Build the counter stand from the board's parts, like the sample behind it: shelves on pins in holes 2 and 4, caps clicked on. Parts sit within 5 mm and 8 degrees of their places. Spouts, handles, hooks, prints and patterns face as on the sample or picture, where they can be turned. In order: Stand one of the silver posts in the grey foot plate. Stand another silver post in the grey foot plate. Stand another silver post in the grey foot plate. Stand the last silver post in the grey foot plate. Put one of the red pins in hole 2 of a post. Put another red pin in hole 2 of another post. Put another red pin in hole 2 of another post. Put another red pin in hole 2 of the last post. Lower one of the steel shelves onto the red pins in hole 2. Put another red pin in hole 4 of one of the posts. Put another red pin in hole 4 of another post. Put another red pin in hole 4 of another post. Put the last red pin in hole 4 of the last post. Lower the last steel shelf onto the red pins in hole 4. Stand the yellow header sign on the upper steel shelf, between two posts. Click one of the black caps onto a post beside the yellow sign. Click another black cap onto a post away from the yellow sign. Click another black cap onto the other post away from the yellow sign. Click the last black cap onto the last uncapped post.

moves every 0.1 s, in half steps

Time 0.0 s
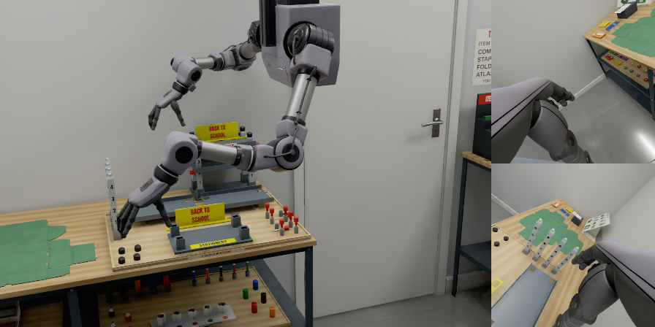C518 R417631784500600500404500472096t515488623i526605624m505606625r484606622l460602603e489579857 L426649587500600500596500528096t515512623i526395624m505394625r484394622l460398603e519618631

hold
E511506
E535519
E565535
E585546
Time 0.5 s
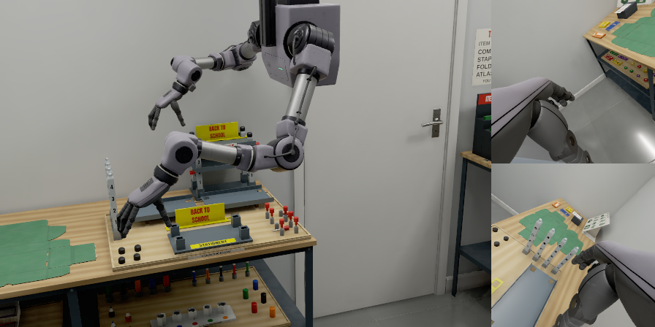C518 R417631784500600500404500472096t515488623i526605624m505606625r484606622l460602603e489579857 L426649587500600500596500528096t515512623i526395624m505394625r484394622l460398603e519618631

E583545
E559532
hold
hold
hold
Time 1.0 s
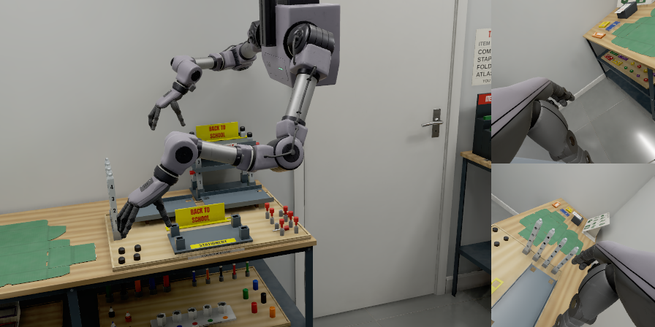C518 R417631784500600500404500472096t515488623i526605624m505606625r484606622l460602603e489579857 L426649587500600500596500528096t515512623i526395624m505394625r484394622l460398603e519618631

hold
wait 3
R501500498498500499500
R504498489491502498500
R509496475483506496500
R513494460471510492500
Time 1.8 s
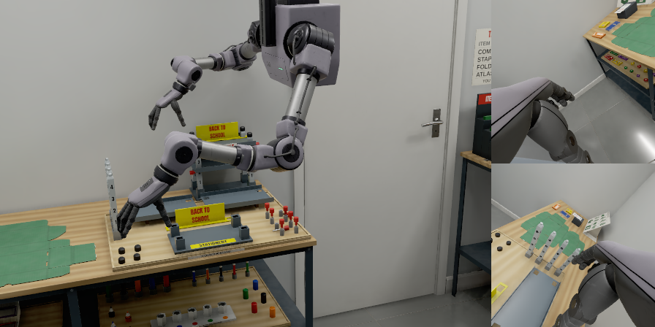C518 R418630781502600493403500474096t515488623i526605624m505606625r484606622l460602603e489579857 L426649587500600500596500528096t515512623i526395624m505394625r484394622l460398603e519618631

R518488446460514487500
R520480436448518481500
R520470428439522477500
R521456421430528471500
R519438422420532465500
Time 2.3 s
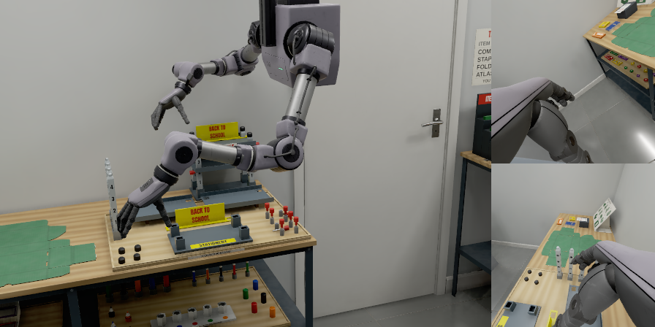C518 R424623761513582444401510491096t515488623i526605624m505606625r484606622l460602603e491585855 L426649587500600500596500528096t515512623i526395624m505394625r484394622l460398603e519618631

R510422428412536457500
R499410443406540450500
R485400460400546441500
R468396485394548432500
R450398514386550424500
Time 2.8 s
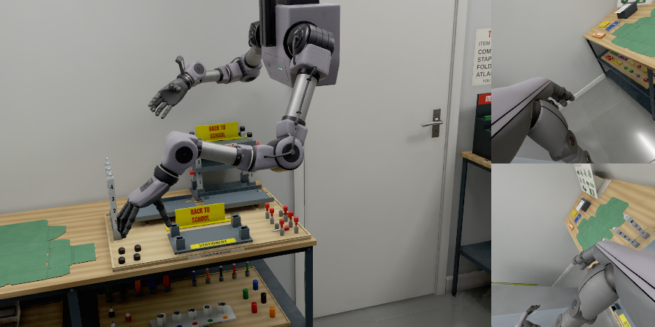C518 R421594746500498400418557499096t515488623i526605624m505606625r484606622l460602603e496591853 L426649587500600500596500528096t515512623i526395624m505394625r484394622l460398603e519618631

R435414546382552419500
R422436578377554412500
R417466603373552413500
R427490618370554417500
R448510619372558427500e539548466
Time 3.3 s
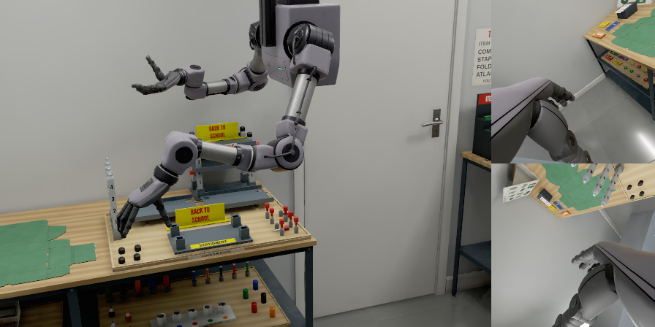C518 R398577771429438467465573441096t515488623i526605624m505606625r484606622l460602603e504600848 L426649586500600500596500528096t515512623i526395624m505394625r484394622l460398603e519618631

R473528613381558439500e540550462
R494552604388556442500
R509580592390556442500
R526598574397554444500
R530606557401554445500
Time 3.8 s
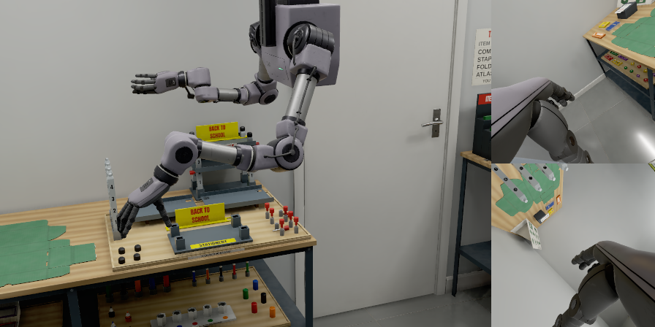C518 R396596800414502552449511415096t515488623i526605624m505606625r484606622l460602603e514613837 L426649586500600500596500528096t515512623i526395624m505394625r484394622l460398603e519618631

R517590537411552453500
R503576514416552456500
R497562486423546460500
R498552466428538463500
R500542447436532464500
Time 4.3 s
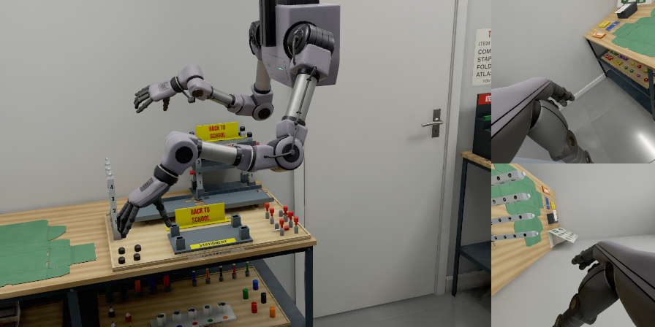C518 R400620801456574550415483450096t515488623i526605624m505606625r484606622l460602603e506625818 L426649586500600500596500528096t515512623i526395624m505394625r484394622l460398603e519618631

R498528437442524464500
R495514427447518467500
R498502431459512473500
R501496434465508475500
R502492440470506478500
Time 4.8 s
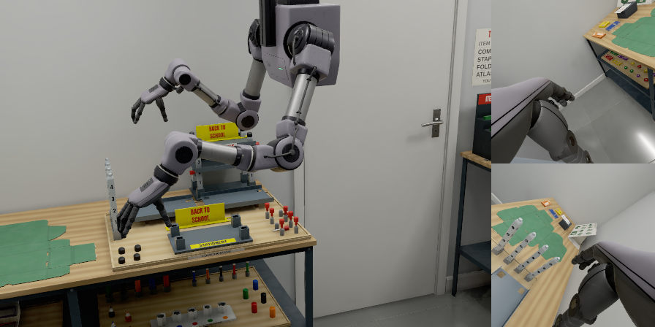C518 R401624782487598515405492470096t515488623i526605624m505606625r484606622l460602603e490629799 L426649586500600500596500528096t515512623i526395624m505394625r484394622l460398603e519618631

R502488448477502481500
R503490460484500485500
R501492471488500491500
R500494484492500494500
hold
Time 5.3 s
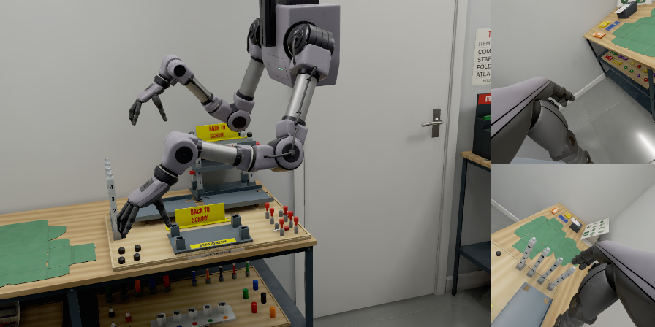C518 R402622771499600501404499472096t515488623i526605624m505606625r484606622l460602603e483628791 L426649587500600500596500528096t515512623i526395624m505394625r484394622l460398603e519618631

hold
hold
hold
Rr500495501
Rr502472499l503485506
Rr505441477l510454501
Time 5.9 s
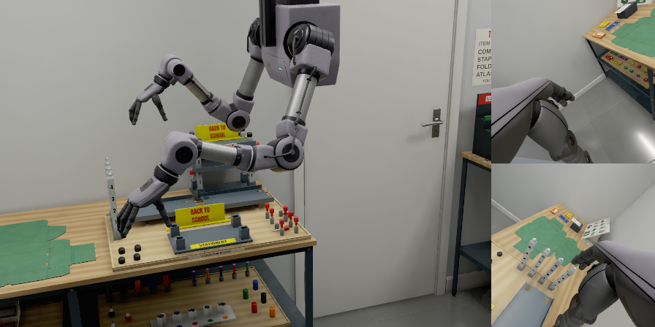C518 R402622771500600500404500472096t515488623i526605624m505606625r485596623l461599605e483628791 L426649587500600500596500528096t515512623i526395624m505394625r484394622l460398603e519618631

Rr504442451l513438476
Rr502468452l509455453
Rr500493469
hold
Rr500500495l500500495
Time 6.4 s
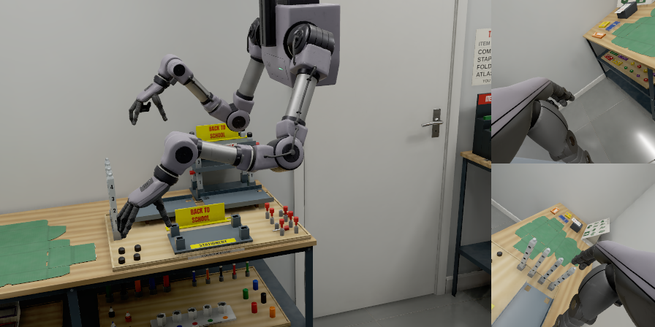C518 R402622771500600500404500472096t515488623i526605624m505606625r489540569l473537563e483628791 L426649587500600500596500528096t515512623i526395624m505394625r484394622l460398603e519618631

Rt500503501i500498501m500497500l500501496 L500500502t500498501i500502501m500503500r500503500l500502501
Rt500506501i499494501m500494500 L503496503t500494501i499506501m500506500r501506500l501504502
R500502500t500509501i499491501m500491500 L506492509500502500500t500491501i499509501m500509500r501509500l501506503
R498504500498500499500t500510500i499490500m500490500 L508488515502502500500t500490501i499510500m500510500r501510500l501506503
R496504501t500510500i499490500m500489500 L512482524501504498500t500490500i499510500m500511500r501510500l501506503
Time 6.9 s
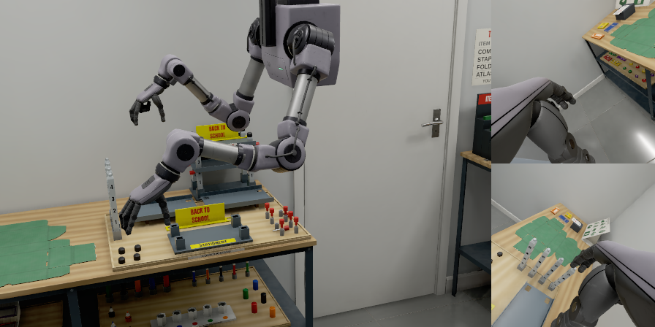C518 R402622771501600499404500472084t515497624i525595626m505597625r489540566l473538560e483627792 L427648588500600501596500527084t515503624i525405626m505403625r485403622l462404606e520619631

R494504501500500498500t500510500i499490500m500489500 L516476531501504498500t500489500i499510500m500511500r501511500l502507503
R494506501500500498500t500511500i499490500m500489500 L521472538501504498500t500489500i499510500m500511500r501511500l502508502
R494506501498500499500t500511500i499490500m500489500 L525468544501504496500t500489500i499510500m500511500r501511500l502509501
R495506503498500499500t500511500i499490500m500489500 L524464548499504496500t500489500i499510500m500511500r501510500l502510500
R492506502t500502500i500499500m500499500 L524462550t500490500i500505500m500505500r500505500l502509500
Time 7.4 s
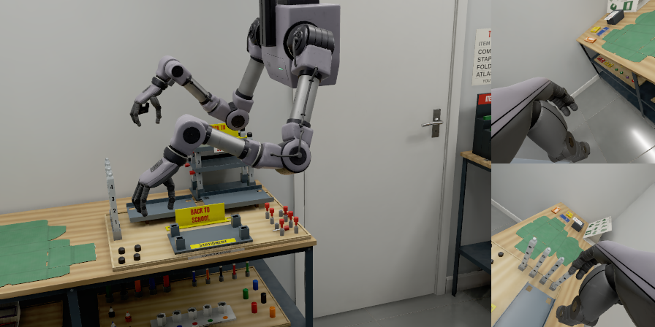C518 R400624771502600498404502472051t515514624i523579626m505579625r489540566l473538560e482627794 L433639599503600500597497524050t515486625i523421626m505421625r486420622l465418609e524621634

R494506501498500499500t501520497i499490499m500491498r500500498l500500499 L526462549500500498500t500498500i500505500m500505500r500505500l501505500
R494506501497500497500t499500500i500497500m500498500r500500499l500499500 L526462549500498498500t500498500i500504500m500504500r500504500l501505500
R495506503t500501500i500496500m500495500 L524462548498496500500t500498500i500503500m500501500
R492506502500498498500t500504500i500496500m500497500 L524462548t501484497i499508498m500504499
R494506501498498499500t502527493i499486497m500488497r500500498l500501498 L525466544500496502500t500499500i500501500m500501500
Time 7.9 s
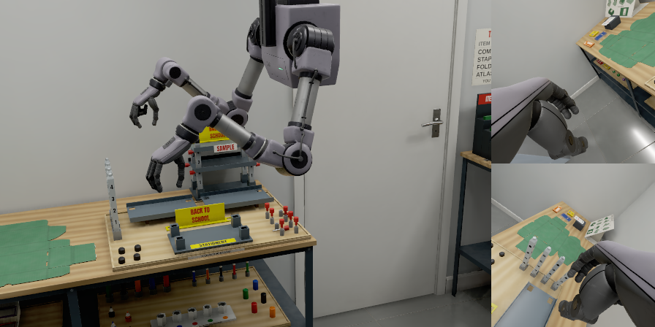C518 R399626772505600497404504471037t515521624i523573625m505573625r489540565l473537559e481626796 L440629613502600499597498525035t515478624i523428625m505426625r487426622l466425609e526625641

R494506501498500499500t500499501i500501500m500500501r500500501l500501500 L521470538502496501500t500502500i500499500
R494506501 L518474535502496501500
R494504499500500498500t499485503i501508501m500506502 L514480525
R496502501m500502500 L511486520500500502500
R498502500 L507490511
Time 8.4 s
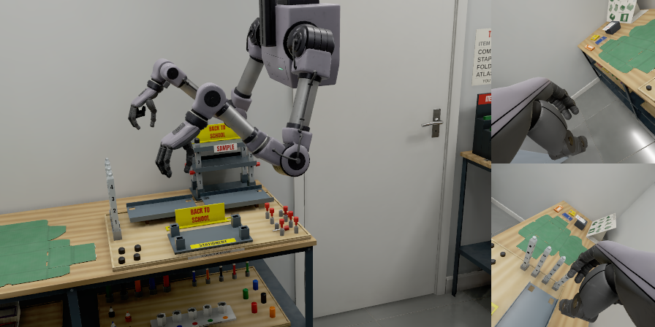C518 R397627772506600496404505471037t515521625i523573625m505573626r489540566l473538559e480625797 L445622621500600499596500528037t515479624i523427625m505427625r487426622l466426609e525628648

R500502500498500500500 L503496505
hold
L500500502
hold
hold
B503500500
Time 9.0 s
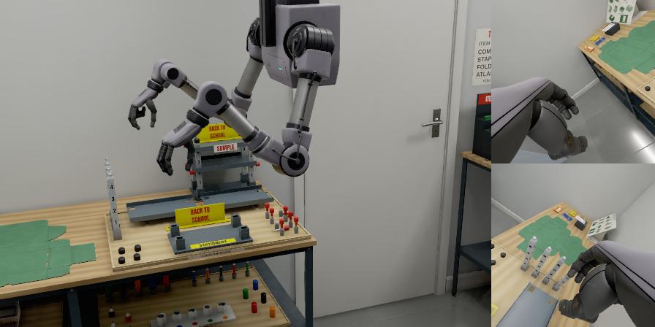C518 R397627772506600495404504471038t515521624i523573625m505573625r489540566l473538559e481625798 L445622622500600500596500528037t515479624i523427625m505427625r487426622l466426609e525628649

B513500500
B526500500
B533500500
L496498499 B527500500
hold
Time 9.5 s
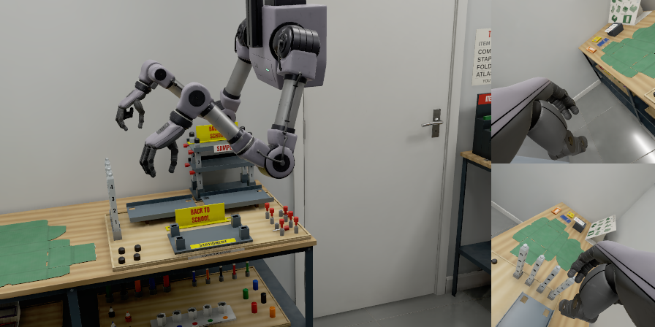C518 R385627768506600495404504471038t515521624i523573625m505573625r489540566l473538559e469625795 L433622618500600499596500528037t515479624i523427625m505427625r487426622l466426609e513628645

hold
hold
hold
hold
hold
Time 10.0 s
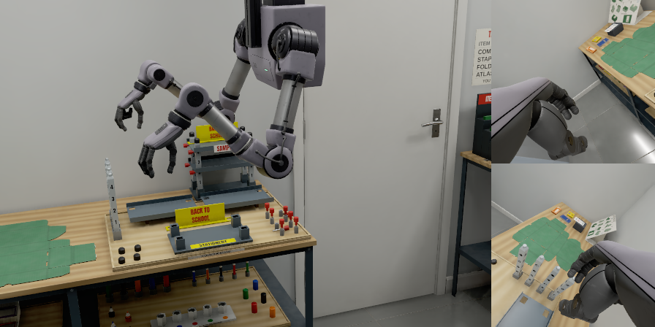C518 R385627768506600495404504471038t515521624i523573625m505573625r489540566l473538559e469625795 L433622619500600500596500528037t515479624i523427625m505427625r487426622l466426609e513628645

R500502500 L500502500
R500512500e500512500 L500512500e500512500
R500528500e500528500 L500528500e500528500
R500542500e502540500 L500542500e502540500
R500550500e504544499 L500550500e505544503
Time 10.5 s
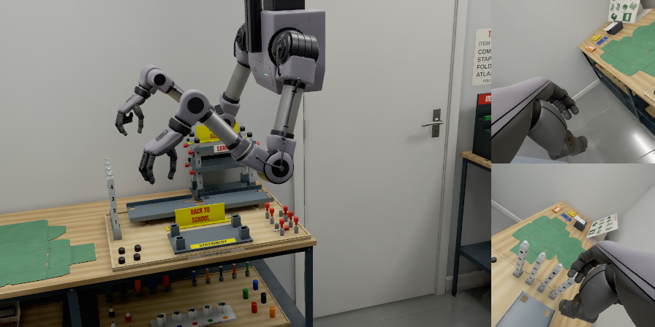C518 R385633768506600495404504471038t515521624i523573625m505573625r489540566l473538559e469631794 L433628618500600500596500528037t515479624i523427625m505427625r487426622l466426609e513633645

R500550500e504544499 L500550500e505544503
R500544500e502542500 L500542500e500542500
R500534500e496540501 L500534500e495540497
R500520500e492530502 L500520500e493530496
hold
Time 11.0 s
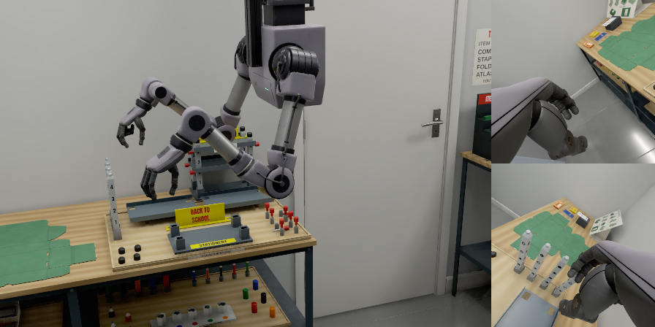C518 R385643768506600495404504471038t515521624i523573625m505573625r489540566l473538559e469641795 L433638619500600500596500528037t515479624i523427625m505427625r487426622l466426609e513644645

hold
hold
hold
hold
E491500
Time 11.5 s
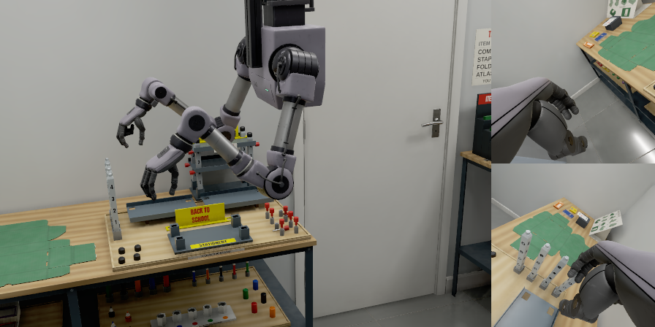C518 R385643768506600495404504471038t515521624i523573625m505573625r489540566l473538559e469641795 L433638619500600500596500528037t515479624i523427625m505427625r487426622l466426609e513644645

E467500
E435500
E407500
E395500
E403500
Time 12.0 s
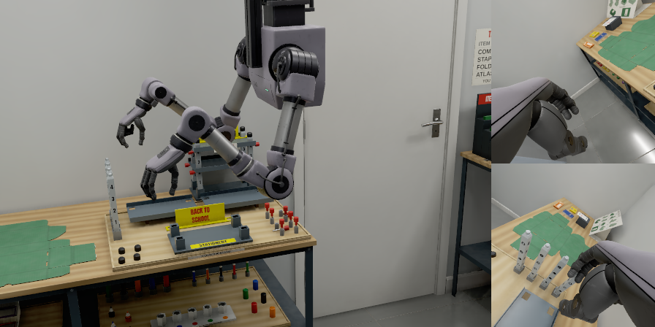C518 R385643768506600495404504471038t515521624i523573625m505573625r489540566l473538559e469641795 L433638619500600500596500528037t515479624i523427625m505427625r487426622l466426609e513644645

E430500
hold
hold
hold
hold
hold
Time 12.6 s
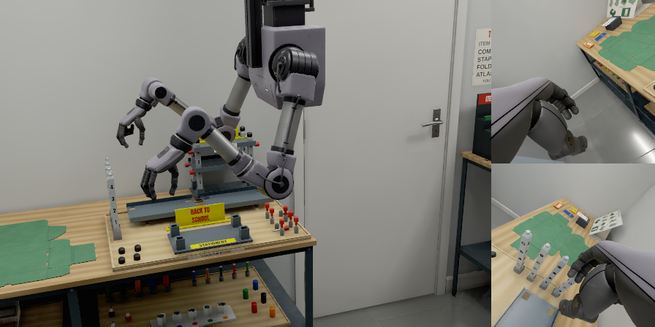C518 R385643768506600495404504471038t515521624i523573625m505573625r489540566l473538559e469641795 L433638619500600500596500528037t515479624i523427625m505427625r487426622l466426609e513644645

hold
hold
R493496504500500497500
R483492512497498494500
R464494524493496490500
R446500537487496488500
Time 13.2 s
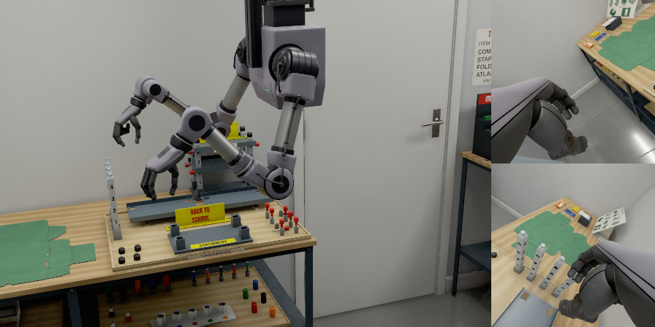C518 R381642771511599492405508469038t515521624i523573625m505573625r489540566l473538559e464638800 L433638618500600500596500528037t515479624i523427625m505427625r487426622l466426609e513644645

R432512546480498486500
R429526552473500488500
R434544553467502494500
R441560546466506498500
R449578531467506500500
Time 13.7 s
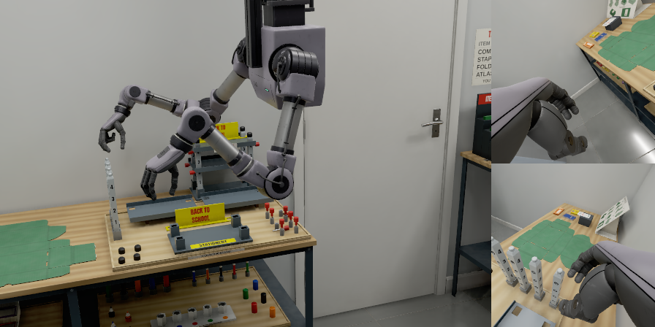C518 R362653784520591465406508467038t515521624i523574625m505573625r489540566l473538559e455626814 L433638619500600500596500528037t515479624i523427625m505427625r487426622l466426609e513644645

R457590517469506498500
R468594502470506500500
R476594491473506499500
R487582485479506499500
R492564482483506501500
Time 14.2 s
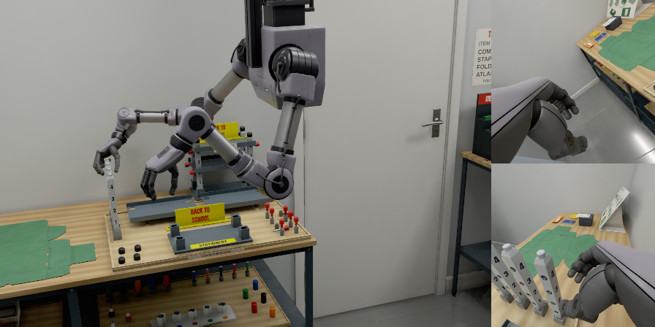C518 R355676782519579442404501471038t515521624i523573625m505573625r489540566l473538559e449624808 L433638618500600499596500528037t515479624i523427625m505427625r487426622l466426609e513644645

R497544486489504500500
R498524490494502500500
R498512496
hold
hold
hold
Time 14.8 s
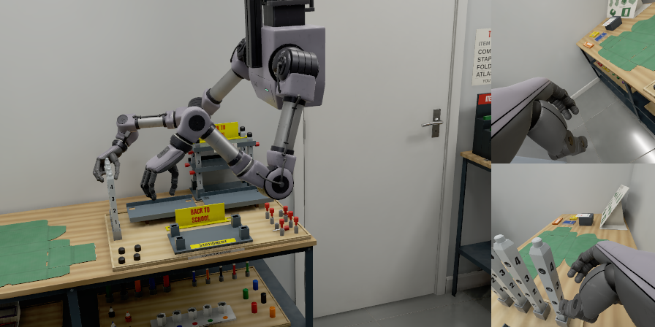C518 R355681780518577438404500472038t515521624i523573625m505573625r489540566l473538559e446624805 L433638619500600500596500528037t515479624i523427625m505427625r487426622l466426609e513644645

R501500496
R504498490
R504498481
R506500476
R506500473
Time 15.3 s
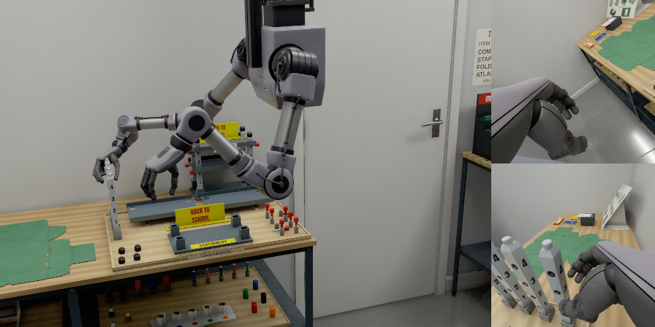C518 R356680777518577438404500472038t515521624i523573625m505573625r489540566l473538559e448626804 L433638619500600500596500528037t515479624i523427625m505427625r487426622l466426609e513644645

R506500476t500503500i500499500m500498500
R505500483t500506500i500496500m500495500
R504500490m500495500
R503500494t500505500i500496500m500495500
Rt500504500i500496500m500495500
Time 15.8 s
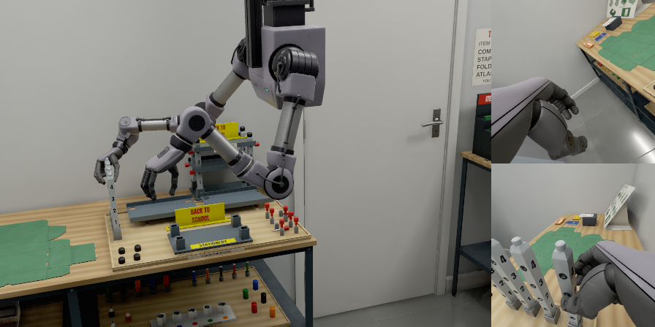C518 R357680772518577438404500472026t515527624i522569625m505567625r489540566l473538559e451628803 L433638619500600500596500528037t515479624i523427625m505427625r487426622l466426609e513644645

Rt500504500i500496500m500495500
Rt500504500i500496500m500495500
Rt500504500i500496500m500495500
Rt500499500i500496500m500497500
Ri500496500m500500499
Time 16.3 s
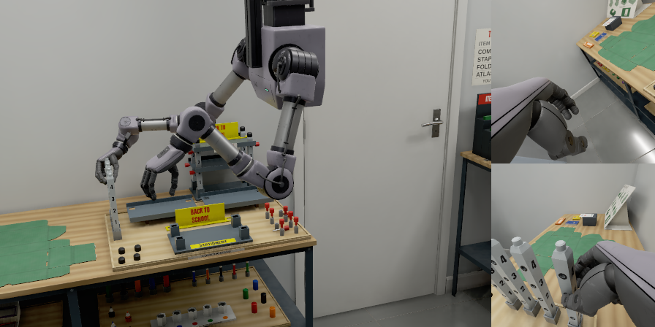C518 R357680772518577438404500472018t515529625i522563625m505562626r489540566l473538559e451628803 L433638619500600500596500528037t515479624i523427625m505427625r487426622l466426609e513644645

Ri500496500
Ri500495500
R500494500t500508498i500498499m500497499
R500486500t502522493i499492497m500491497r500500497l500500498
R500474500t503530489i499488495m500487495
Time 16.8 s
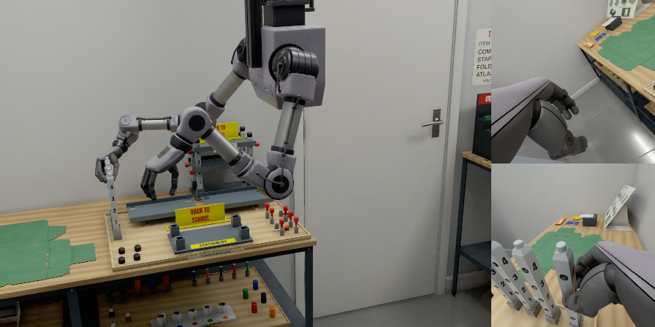C518 R357678772518577438404500472015t515531624i522561625m505561625r489540565l473538558e451628803 L433638619500600500596500528037t515479624i523427625m505427625r487426622l466426609e513644645

R500460500t503527490i499487495r500500497l500500497
R500450500t504527490i499486495m500486494r500500497
R503446500501500499500t505530487i499484494m500484493r500500497l500500498
R514454497503502491500t505534484i499482492m500483491r500500497l500500498
R527464492505500486500t505536483i498481492m500482491r500500497l500500498
